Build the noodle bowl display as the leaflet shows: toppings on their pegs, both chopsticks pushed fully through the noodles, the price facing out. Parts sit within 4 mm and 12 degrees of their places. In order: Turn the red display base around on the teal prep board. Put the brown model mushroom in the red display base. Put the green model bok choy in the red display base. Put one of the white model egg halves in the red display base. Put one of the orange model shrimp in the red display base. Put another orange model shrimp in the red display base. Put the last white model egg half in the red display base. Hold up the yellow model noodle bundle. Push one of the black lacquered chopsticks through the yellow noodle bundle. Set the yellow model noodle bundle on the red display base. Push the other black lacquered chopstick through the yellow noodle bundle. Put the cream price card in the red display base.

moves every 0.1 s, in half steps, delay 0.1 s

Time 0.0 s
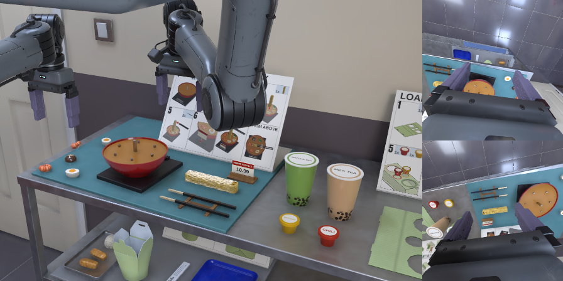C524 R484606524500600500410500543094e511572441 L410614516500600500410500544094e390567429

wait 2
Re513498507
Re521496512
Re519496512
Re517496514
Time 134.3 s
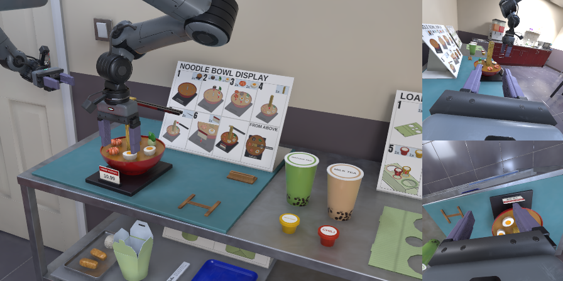C524 R443640537500600501413500549086e501548499 L383624629573499432432500427046e311549628

hold
hold
hold
hold
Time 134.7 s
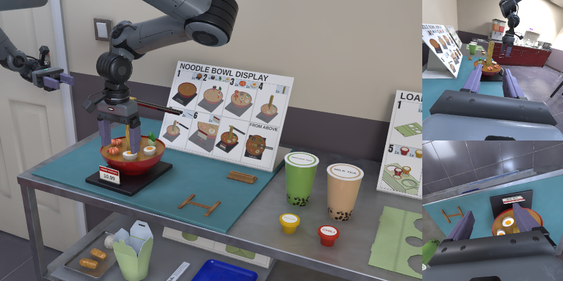C524 R443640537500600501413500549086e501548499 L383624629573499432432500427046e311549628

hold
hold
hold
hold
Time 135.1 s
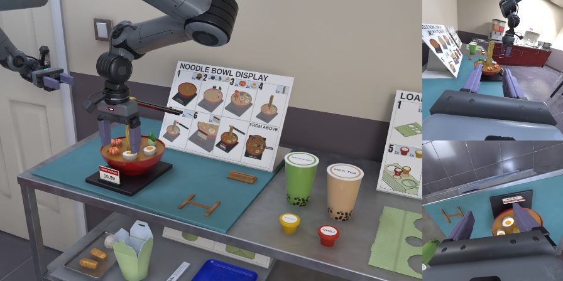C524 R443640537500600501413500549086e501548499 L383624629573499432432500427046e311549628

done
